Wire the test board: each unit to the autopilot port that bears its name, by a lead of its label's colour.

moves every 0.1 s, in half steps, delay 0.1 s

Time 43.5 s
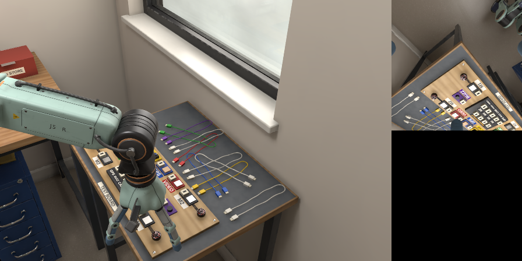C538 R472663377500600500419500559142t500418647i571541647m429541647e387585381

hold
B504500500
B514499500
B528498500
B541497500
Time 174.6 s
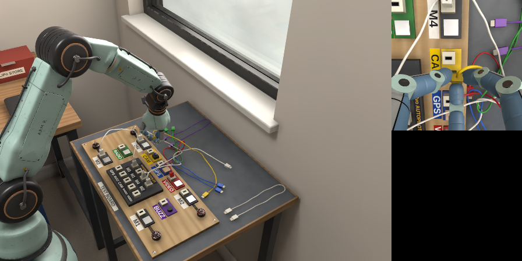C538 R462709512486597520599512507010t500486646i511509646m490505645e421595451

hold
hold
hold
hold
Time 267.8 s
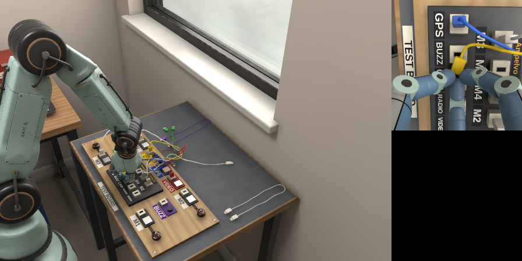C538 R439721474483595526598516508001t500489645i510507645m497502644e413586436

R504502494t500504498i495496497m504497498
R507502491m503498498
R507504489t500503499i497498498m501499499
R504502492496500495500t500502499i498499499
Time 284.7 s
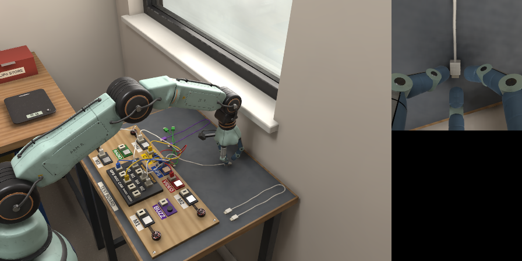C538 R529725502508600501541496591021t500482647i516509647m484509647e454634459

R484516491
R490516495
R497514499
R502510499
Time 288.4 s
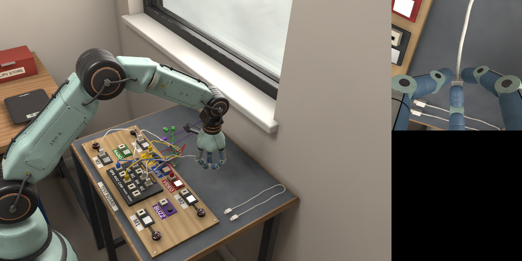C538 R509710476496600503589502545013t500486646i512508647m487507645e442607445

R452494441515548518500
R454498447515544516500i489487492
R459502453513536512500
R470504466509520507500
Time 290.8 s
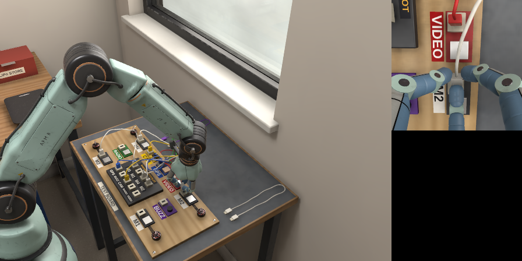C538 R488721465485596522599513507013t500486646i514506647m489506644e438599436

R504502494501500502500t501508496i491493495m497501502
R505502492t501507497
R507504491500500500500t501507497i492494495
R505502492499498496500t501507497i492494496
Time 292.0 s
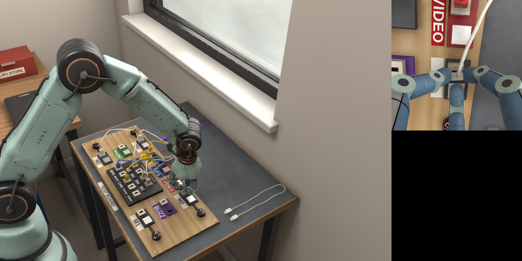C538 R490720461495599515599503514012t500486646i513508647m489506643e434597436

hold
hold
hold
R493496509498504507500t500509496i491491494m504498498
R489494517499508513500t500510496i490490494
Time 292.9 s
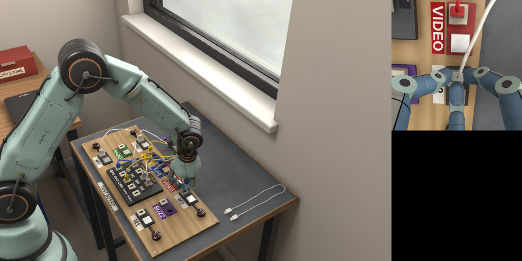C538 R489720463491598515599508510008t500487646i512508647m493504641e435597437

hold
hold
R500504496t500507497i493490495m499500501
R504504492i494490496m498501502
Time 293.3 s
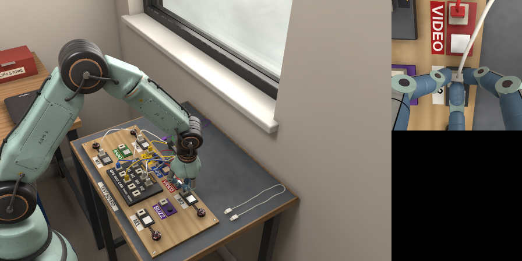C538 R489720463491598515599507510008t500486646i512508646m493504641e435597437

R505504492t500506497i494491496
R507506491t500505498i494492496m498501501
R505506492499500498500
R502504493500498496500i494493497
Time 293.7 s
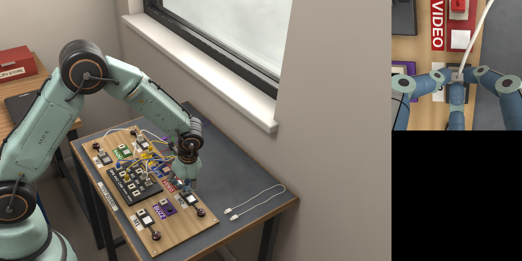C538 R490720462491598515599507510010t500486646i513507646m492505643e436598437

R500502496500498496500i494494497m499501501
R501504497500498496500
R501504497500498494500
R500502496500498494500i494495497
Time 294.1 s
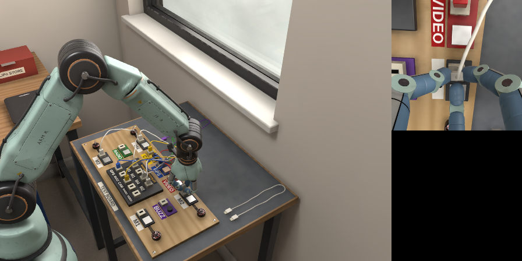C538 R490721461494599516599504512012t500485646i514507647m490506644e434597436

R502502495500498494500m499500500
R503502497500498496500
hold
hold
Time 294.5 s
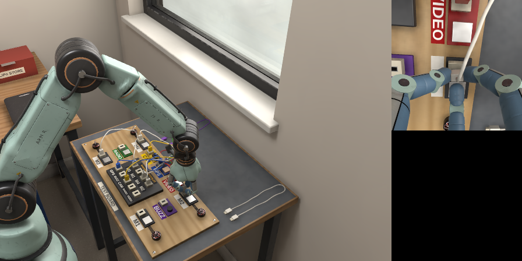C538 R490721460498599516599500513012t500486646i514507647m490506644e434596436

R502502499498502501500t500507497i492493496m502499499
R502504499498504501500t500511495i487489492m507496496
R502506499t500514493i483487489m511494494
R500508500501496497500
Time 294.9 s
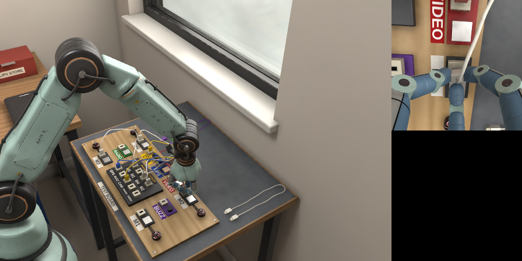C538 R490721460498599515599501511010t500486646i513507647m492505643e434596436

R496510501507492489500m505498497
R496510500512492481500m502499498
R499510498509494484500
R502510499502496495500
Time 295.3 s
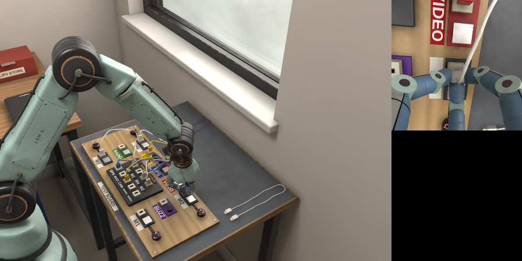C538 R490721460504598520599493516004t500487645i512508646m497502640e432594435

R505510502493496509500
R508510504484496521500i486484489m502499499
R508512505480498527500
R508514504482498526500
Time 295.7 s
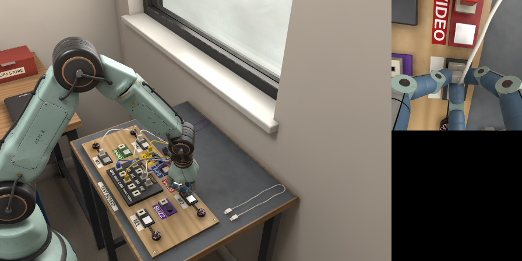C538 R490721461496599515598501519004t500487645i511508646m497501639e436598437

R506514500489498517500
R502514499i487485491
R497514499507500489500
R497514497513500478500
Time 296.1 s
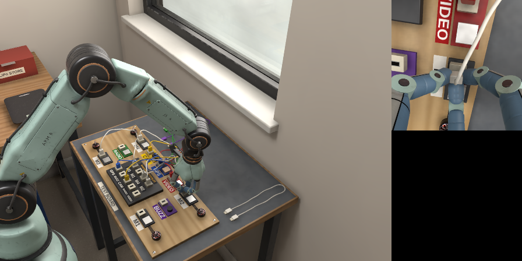C538 R491722461486599509597512520004t500486646i511507645m497501639e439601438

R497512497511500479500
R499512498506500487500t500514493i489485492m501500500
R503512501496500506500
R505512502487500518500
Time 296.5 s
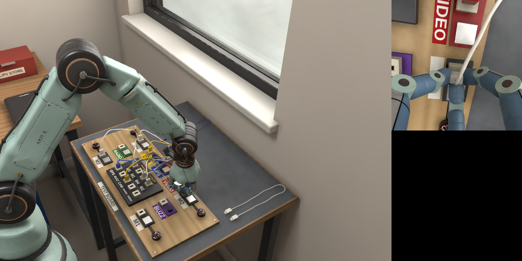C538 R490722460499599517598497520004t500486646i511507645m497501639e434596436

R504512500492500512500
R502512499500500500500
hold
R500512500499500498500
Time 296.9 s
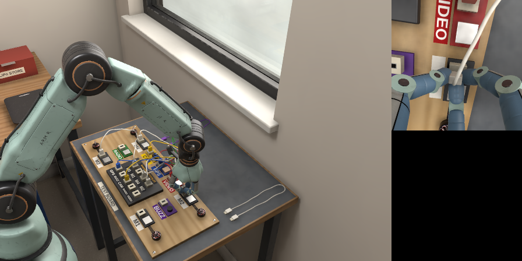C538 R490723460492599513598505520004t500486646i511507645m497501639e437599437

Rt500515492i490484492m501500500
hold
Rt500511495i491491495
R500508500t500504499i497496499m501500500
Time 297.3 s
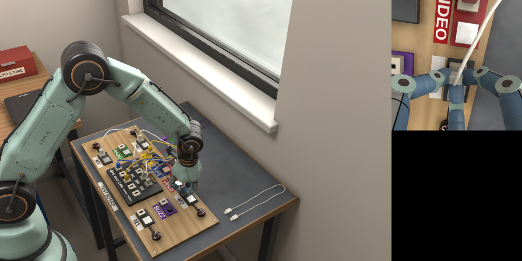C538 R490723460493599513598504520005t500486646i511507645m497501640e436598437

R500504500t500499500i501500500m499500500
R503502501t500498500i502500500m498501500
R501498502
R500494500i501500500
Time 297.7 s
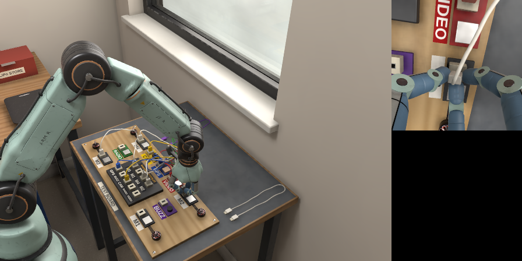C538 R491723460493599513598504520008t500483647i512508645m496502640e436598437

R500492500
R500486500
R500484500497504499500
R499484503494512496500t500500499
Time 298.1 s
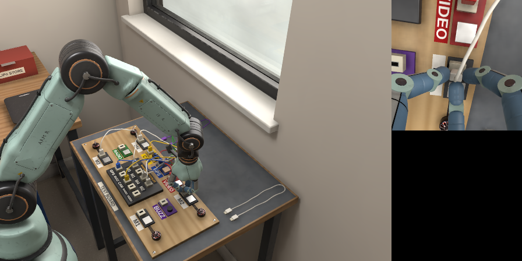C538 R490720460493599512598504519010t500483647i513509646m495502640e435597437

R497486503490520495500
R497486503487522494500
R498488505487522494500
R498490505488518496500i501500500m495503503
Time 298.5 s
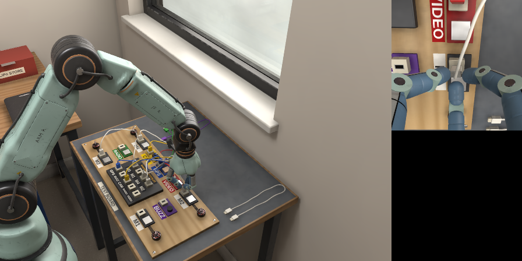C538 R490717461499600505600501505010t500483646i513509645m495502640e431595437

R497494503491512499500t500499501i502500501m492505505
R499498503496506500500m492505505
Ri502501501m494504504
R498500501
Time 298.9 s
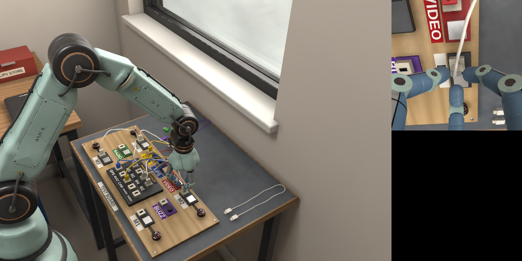C538 R490716461500600500600500497017t500482646i515509646m487507645e430595439

Rm498502501
Rt500505500i496497500m503498501
R496500500i496497500
R492500501t500505500i496497500m504498500
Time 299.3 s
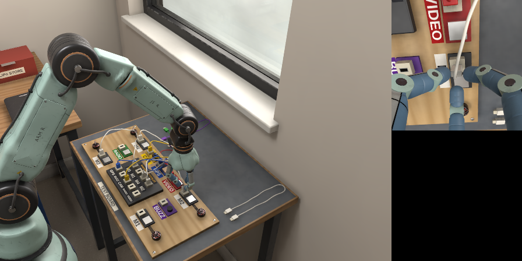C538 R489716461500600500600500497016t500484647i514508647m486508647e430595439

Rt500505500i495497500m505497500
R498502501t500505500m505497500
R500504500t500505500i495497500m505497500
Rt500505500i495497500m505497500
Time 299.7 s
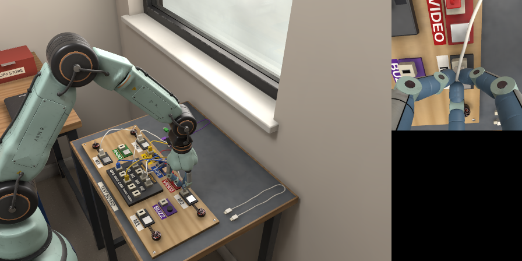C538 R488716462500600500600500497004t500491647i509505647m492505647e429594439

R499504498t500505500i495498500m505497500
R501506497t500506499i494497499m506497499
R504508499t500504498i495498498m504498498
R506510498t500508496i490495495m509495495
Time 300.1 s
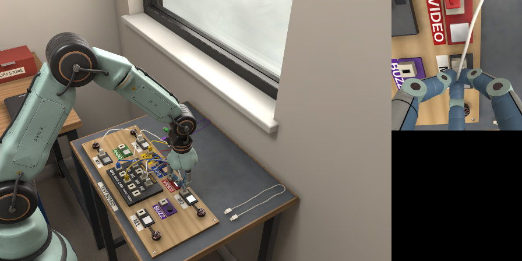C538 R489716462500600500600500497000t500492648i508504648m494504649e429594439

Rt500511494i487493492m512493492
R504510499t500511495i487493493
hold
hold
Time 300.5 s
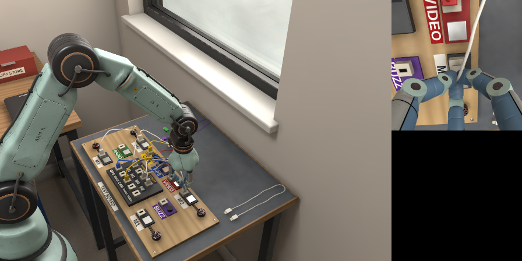C538 R490716461500600500600500497000t500494647i507503647m494503648e430595439

Rt500511494i486493492m515493491
R499512498t500516491i480489487m521489486
R499516498t500518489i477487484m524487483
R499518498t500518489
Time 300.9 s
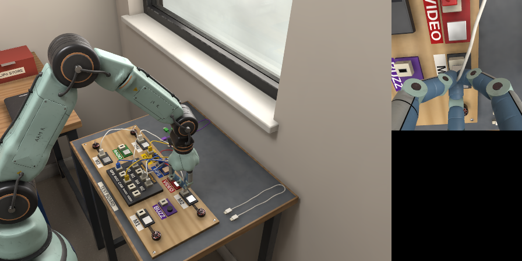C538 R490716461500600500600500497000t500494647i507503647m494503648e430595439

R499518498
R500514500i477487484
R500518500
hold
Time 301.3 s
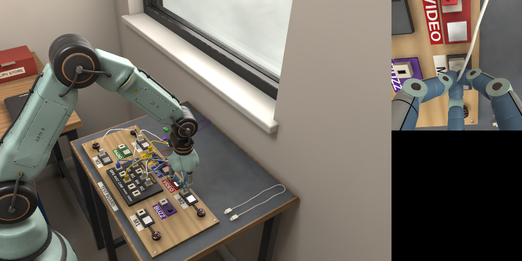C538 R489717461501600500600499497000t500494647i507503647m494502648e430595439

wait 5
R500518500
R498518501
hold
R499520498
hold
R501518497
hold
R500518500
hold
hold
R500512500t500515491i480489486m521489485
R500508500t500504495i491496493m509496492
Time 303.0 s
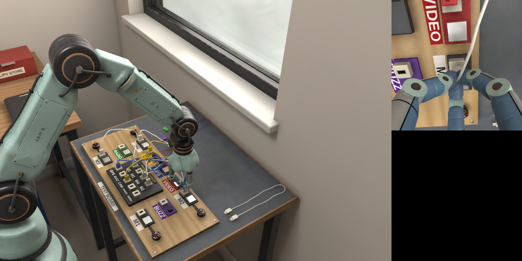C538 R489717461500600500600500497000t500494647i507503647m494502648e430595439

R500504500t500492499i504503498m495504498
R500500500t500488500i509506500m490507499
R500494500t500488501i510507501m489507501
R500490500m493505501
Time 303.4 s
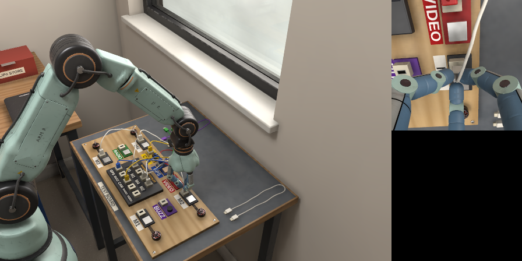C538 R489717461500600500600500497012t500485646i512506646m488506646e430595439

R500482500t500498500i503502500
R500472500m499500500
R501462497t500501500i499500500m500499500
R502456495500502500500
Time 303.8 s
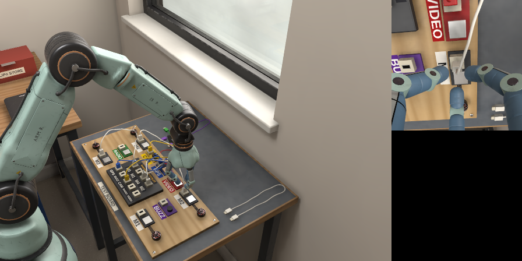C538 R489712461500600500600500497022t500481646i517510646m484509646e428594438

R506446493500508500500
R514440492500516500500
R531446486500534500500
R546460481501550502500
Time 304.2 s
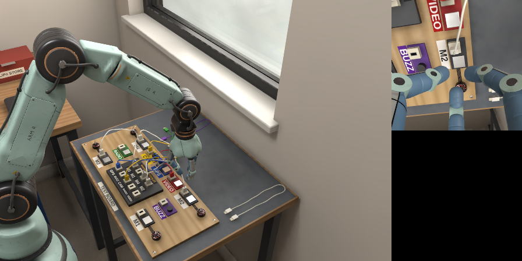C538 R492700460501600500599499488021t500481646i516510646m484509646e424590435

R559478476501556502500
R567494473500556500500
R569504472499556498500
R567512473499558498500
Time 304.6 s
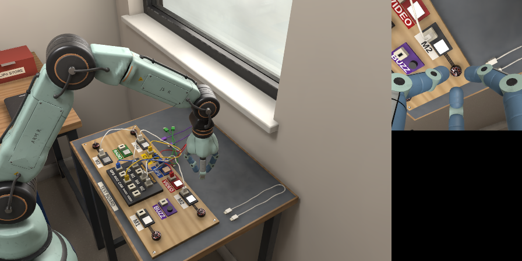C538 R505696454500600500585500448021t500481646i516510646m484509646e430593434

R561522475500556500500
R557534476498556501500
R550546479496556501500
R540554483496556501500
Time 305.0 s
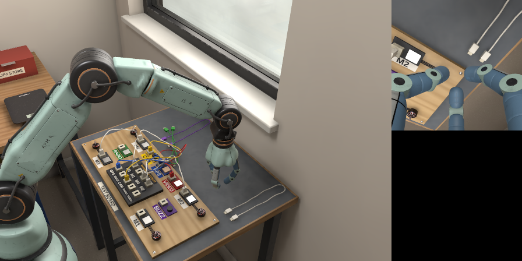C538 R519702449499600499555500416021t500481646i516510646m484509646e441601433

R532562488494556502500
R522568492493556503500
R515568494495548504500
R507560497497534503500
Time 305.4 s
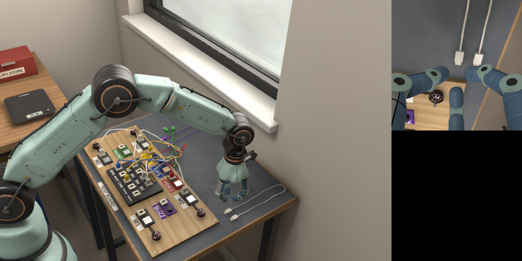C538 R525716446495600496516497401021t500481646i516510646m484509646e452612434

R504548499498520501500
R500532500
R500516500500500500500
hold
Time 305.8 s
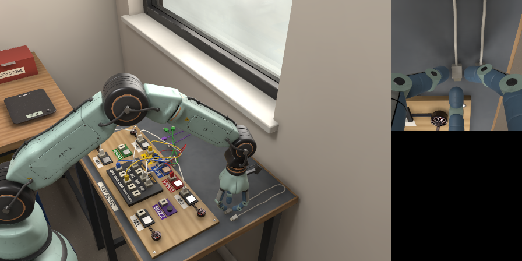C538 R526725446493600496503496400021t500481646i516510646m484509646e456618435

hold
hold
R501504504500494500500
R504510505499490498500
R505514502
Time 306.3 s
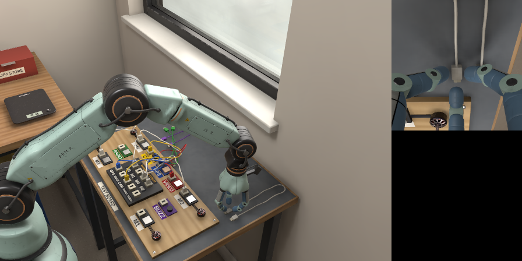C538 R526726446493600496505496400021t500481646i516510646m484509646e457619435

R503514501
R497508499
R495504498
R494504496m500501500
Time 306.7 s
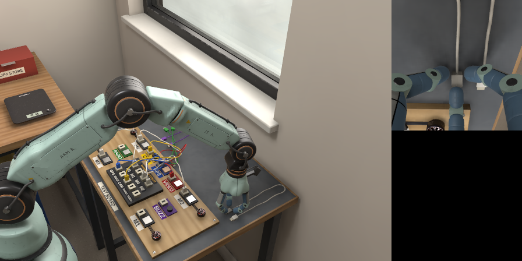C538 R526728447494600495507496400021t500481646i516510646m484509646e458620435

R497504497m500501501
R500504500
R503506503
hold
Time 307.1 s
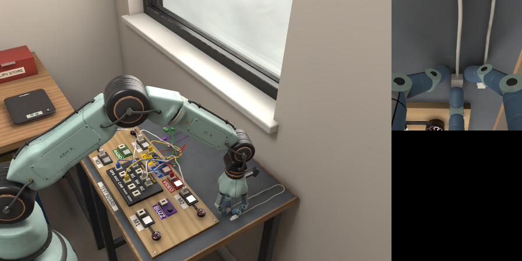C538 R526729446494600495507496400021t500481646i516510646m484509647e457620435

hold
hold
R497506499t500505500i496497500
R495506498
R497506497t500505500i496497500
